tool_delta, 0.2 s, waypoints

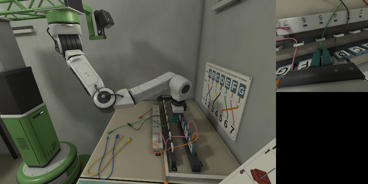R 176 409 605, -3 97 24, 9 -24 97, 10. Base. Camera 514, -2 36 93, 100 6 0

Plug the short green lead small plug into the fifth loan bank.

R498503484504513464490 B500500500
